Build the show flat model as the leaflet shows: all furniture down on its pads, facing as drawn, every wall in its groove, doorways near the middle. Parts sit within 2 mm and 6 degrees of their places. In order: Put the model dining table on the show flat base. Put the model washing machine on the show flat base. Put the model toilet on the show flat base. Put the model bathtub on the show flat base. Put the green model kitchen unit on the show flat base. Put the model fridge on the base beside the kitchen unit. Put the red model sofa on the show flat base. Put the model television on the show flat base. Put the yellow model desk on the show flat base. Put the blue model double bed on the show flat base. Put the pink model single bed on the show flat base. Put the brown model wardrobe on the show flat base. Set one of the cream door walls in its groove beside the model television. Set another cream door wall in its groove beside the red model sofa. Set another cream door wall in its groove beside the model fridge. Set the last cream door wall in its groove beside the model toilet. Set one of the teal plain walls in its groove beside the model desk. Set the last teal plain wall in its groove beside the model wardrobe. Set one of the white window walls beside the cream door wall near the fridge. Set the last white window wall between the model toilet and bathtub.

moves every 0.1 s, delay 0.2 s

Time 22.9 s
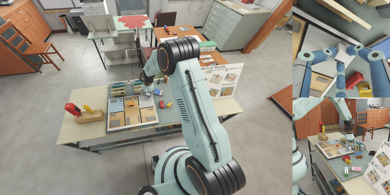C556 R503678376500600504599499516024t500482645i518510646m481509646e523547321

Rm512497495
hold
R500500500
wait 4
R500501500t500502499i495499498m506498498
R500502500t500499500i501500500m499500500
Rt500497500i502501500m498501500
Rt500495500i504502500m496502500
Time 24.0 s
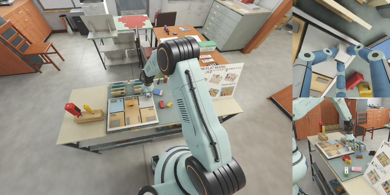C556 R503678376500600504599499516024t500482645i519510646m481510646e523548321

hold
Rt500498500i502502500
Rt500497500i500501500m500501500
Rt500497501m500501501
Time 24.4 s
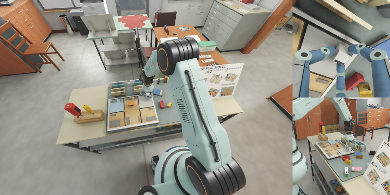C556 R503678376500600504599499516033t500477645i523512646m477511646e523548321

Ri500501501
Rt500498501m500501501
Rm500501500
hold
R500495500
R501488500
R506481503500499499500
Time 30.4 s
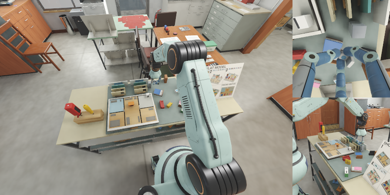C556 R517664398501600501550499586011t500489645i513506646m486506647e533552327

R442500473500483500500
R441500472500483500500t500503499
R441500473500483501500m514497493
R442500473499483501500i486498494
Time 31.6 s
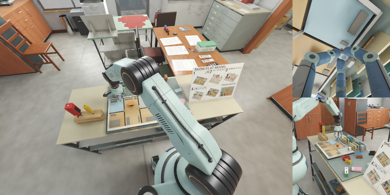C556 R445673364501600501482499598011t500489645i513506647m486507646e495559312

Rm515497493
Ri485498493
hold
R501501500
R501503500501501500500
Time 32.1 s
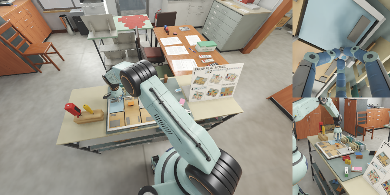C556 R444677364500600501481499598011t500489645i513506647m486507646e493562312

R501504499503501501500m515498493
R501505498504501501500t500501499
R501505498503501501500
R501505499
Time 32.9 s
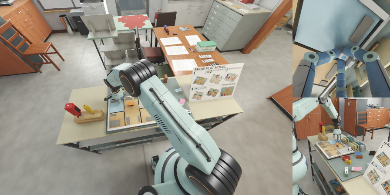C556 R445681363499600506483494598011t500489645i513506647m487507646e493562312

hold
R500500500
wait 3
Rt500501500i488497494m513496494
R500501500i494499498m506499498
R500502500t500499500i500501500m499500500
Rt500497500i502502500m498502500
R500502500t500495500i504503500m496503500
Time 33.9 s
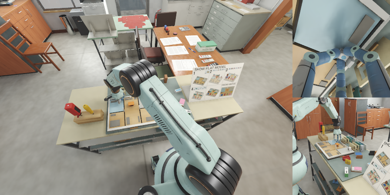C556 R445681363499600506483494598011t500489645i513506646m486507646e493562312

Rt500486501i511507500m489507500
Rt500480501i517511500m483511500
Rt500482501i514509500m487508500
Ri508506500
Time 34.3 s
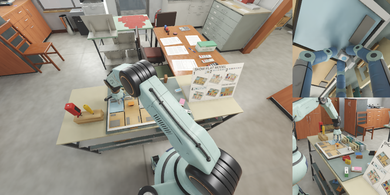C556 R445682363499600506483494598028t500479646i520510647m479511647e493562312

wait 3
Ri502501500
hold
hold
R500495500i502501501
R500487500i503501501
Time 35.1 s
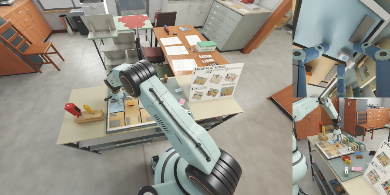C556 R445682363499600506483494598054t500465647i530517646m469517647e493562312

R501481500i501500500
R504478501i499500500
R514481503
R527485507500499499500i499500500
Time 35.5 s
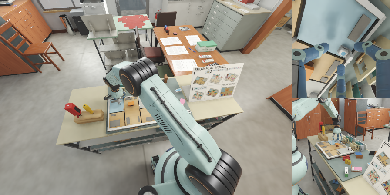C556 R445677363499600506483494598056t500465647i532518647m469517647e494559311

R542492511499498499500
R555497515499497499500
R561500516499497500500
R561500516499498500500
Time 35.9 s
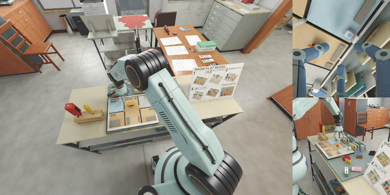C556 R456670366499600506481494598055t500465647i531518647m469517647e501551312

R561500516499498499500
R561500516499497499500
R561500516499497499500
R562501517499497499500
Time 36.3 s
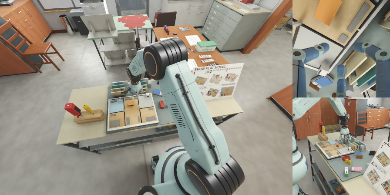C556 R483670373499600505477495597055t500465647i531518647m469517647e515546316

R561500516499497499500
R561500516499498499500
R562500516499498499500
R561500516500497499500
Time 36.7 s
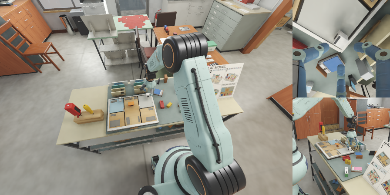C556 R509670380499600503473497596055t500465647i531518647m469517647e528544320

R561500516500497499500
R561500516499498499500
R562500516499498499500
R561500516499497499500
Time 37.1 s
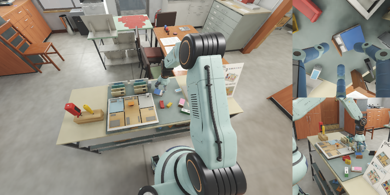C556 R536670387499600502469498595055t500465647i531518647m469517647e542545324

R556502515
R549505513500498499500
R534509509
R519514505500499499500
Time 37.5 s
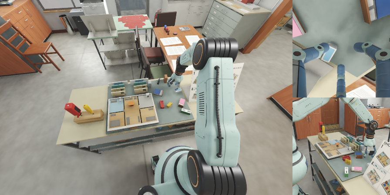C556 R560670393500600500466500594055t500465647i531518647m469517647e556551328

R507518502
R502518501
R500513500
hold
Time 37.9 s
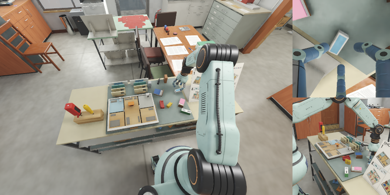C556 R572676396500600500464500593055t500465647i531518647m469517647e562557330

hold
hold
hold
R500507500
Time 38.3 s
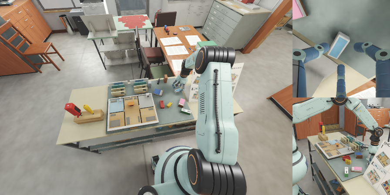C556 R573679396501600500464500593055t500465647i531518647m469517647e562559331

R500513499
R500515499
R500513500
hold
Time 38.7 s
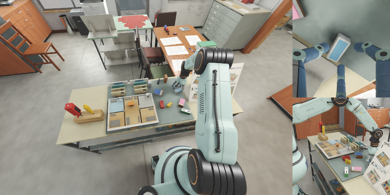C556 R573683396501600500464500593055t500465647i531518647m469517647e562561332

R500502500
hold
hold
Rt500506500i495496500m505497500
Rt500512500i489493500m511494500
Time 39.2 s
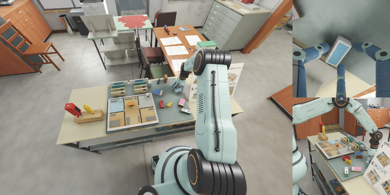C556 R573686396501600500464500593055t500465647i531518647m469517647e562563333

Rt500512500
Rt500502499i496498499m503499499
Rt500505497i494496497m506496497
Rt500509496i490493495m509493495
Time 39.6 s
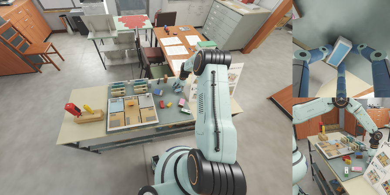C556 R573686396501600500464500593038t500473647i523514647m477514647e562563333

R500499500t500511496i490492495m510492495
R500492500t500513496i492492496m508492496
R499483500i496492498m504492498
R494473499i499492499m501492499
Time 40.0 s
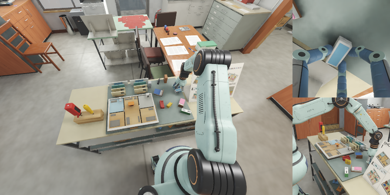C556 R573685396501600500464500593029t500473646i516512644m483512644e562563333

R487466497t500512496i500492499m500492499
R474464494499501500500
R461469491499502500500i500491498m500491498
R448478489499502500500
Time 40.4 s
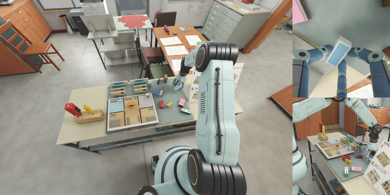C556 R570675396501600500464500593028t500473647i515512645m484512644e560555329

R442487487499502500500t500513495i501491498m499491499
R438494486499502500500
R437498486499502501500i502491499m498492499
R436500487499503501500
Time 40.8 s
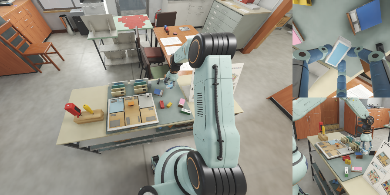C556 R546664390501600500467501595028t500472647i516511644m484511644e549545324

R438500487
R437500486499502500500
R437500486499503500500t500513495i493495496m507495496
R437500487499503501500
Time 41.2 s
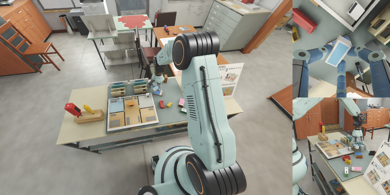C556 R518664384501600499471502596029t500472647i517511645m483511644e535543322

R437499486499502501500
R437499487499502501500
R438500486499502501500
R437500486500502501500
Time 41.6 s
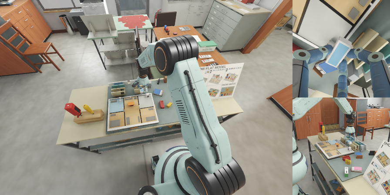C556 R494664379501600497474503597026t500473647i513512643m487512643e521545319

R438500486500502500500
R436500486499503500500
R436502486
R438506487500502501500
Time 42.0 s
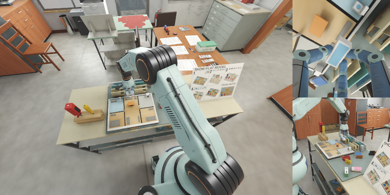C556 R467664373502600497477503597025t500473647i512512643m488512643e507551316

R442511488500502501500
R453518490499502501500
R467524493
R482523497
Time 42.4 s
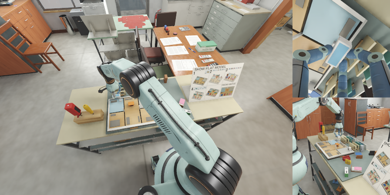C556 R437667366502600496481505598025t500473647i512512643m488512643e492565313

R493519499
R499510500
R500504500
hold
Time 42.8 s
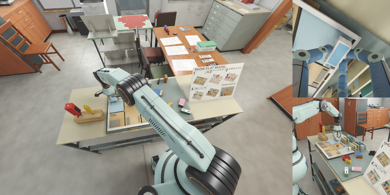C556 R430676365501600495482505598025t500473647i512512643m488512643e487578313

hold
R501501501
R501504501500501499500
R501506501499501499500
R500506501
R500505501499500500500
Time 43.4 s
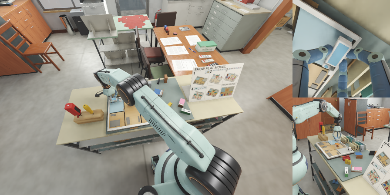C556 R430677365501600495482505598025t500473647i512512643m488512643e486579313

R500505501
R500505500
R500505500
R500505500
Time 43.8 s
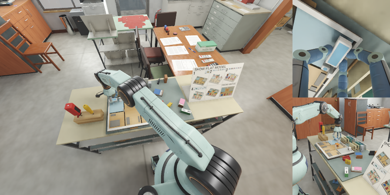C556 R430680366502600494483506598025t500473647i512512643m488512643e486582313

hold
hold
R500500500
hold
hold
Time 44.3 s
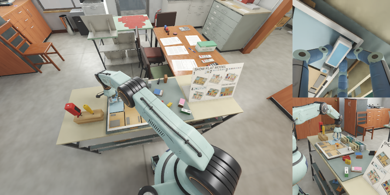C556 R430681366502600494483507598025t500473646i512512643m488512642e486583314

hold
Rt500511496i498495499m502495499
R500502500t500506498i503498501m497498501
Rt500499499i511503503m489503503
Rt500494500i515505504m485505504
R500502501t500494500i516505503m485505503
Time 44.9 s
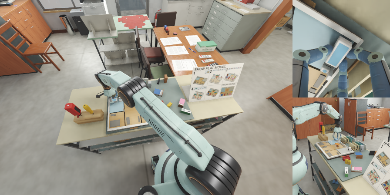C556 R430681365502600494483506598025t500473646i512512643m487512643e486583313

Rt500495501i511503502m489503502
Rt500498500i504501500m496501500
Ri501499500m499499500
hold
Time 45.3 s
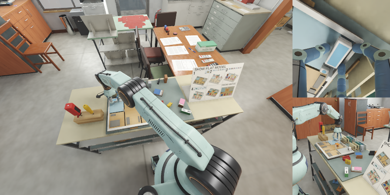C556 R430682366502600494483506598051t500467647i529517647m471517647e486584314

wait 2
Rt500501500
R500497500
R501490499
R503481499500499500500
R509473498500496500500
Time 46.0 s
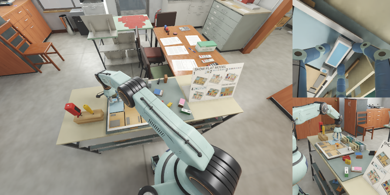C556 R430680366502600494483506598050t500467646i529516647m471516646e486583313

R519469497500491500500
R534470494500483500500
R547477491499476500500
R557486489499471500500
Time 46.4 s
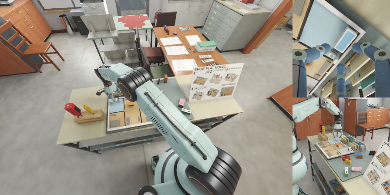C556 R434670365502600494476506597050t500468646i529516647m471516646e489570312

R563494489499468500500
R565499489499467500500
R565501488499467500500
R565501488499467500500
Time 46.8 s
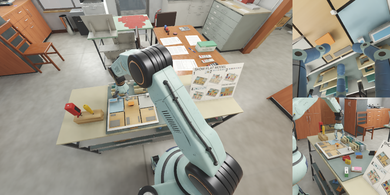C556 R462663360503600495433506574050t500468646i529516647m471516646e502548310

R566501488499467500500
R566501489499467499500
R565500489498467499500
R564500489498467499500
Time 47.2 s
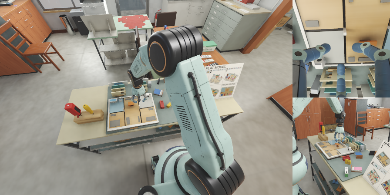C556 R490664355504600496406505533050t500468646i529516647m471516646e516536308

R566501488499466499500
R566501488499466499500
R564500489498467499500
R565500489498467499500
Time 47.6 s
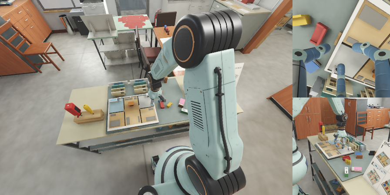C556 R519664349505600497402505483050t500468646i529516647m471516646e530528307

R567501489498467499500
R565501489498468499500
R564502489498468499500
R562506489498468499500
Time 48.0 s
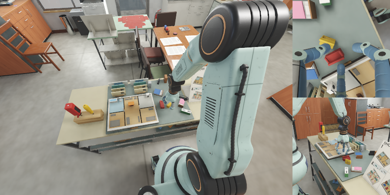C556 R547664344506600497422503438050t500468646i529516647m471516646e544524305

R557513490498470498500
R544520493498478498500
R530524496499485499500
R516524499500492499500
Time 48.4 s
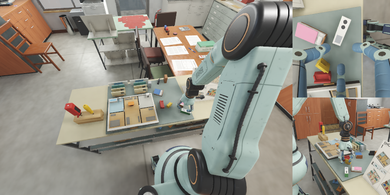C556 R572667339508600497457501410050t500468646i529516647m471516646e558524305

R506518500500497499500
R501510500
R500503500
hold
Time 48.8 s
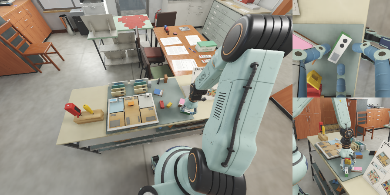C556 R579676339508600497467500406050t500468646i529516647m471516646e564531311

hold
R499506499
R498511498
R498512498
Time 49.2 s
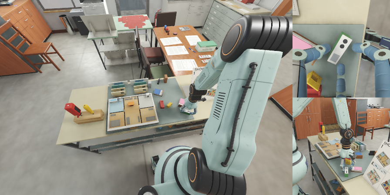C556 R579677339509600498467501406050t500468646i529516647m471516646e564532312

R499511499
R500507500
hold
hold
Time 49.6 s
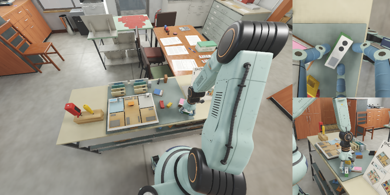C556 R578682338509600497467500406050t500468646i529516647m471516646e564535315

hold
Rt500511500i489494500m510495500
hold
Rt500511500i489494500m511494500
Rt500502499i496498498m503498498
Rt500506497i494495496m506495496
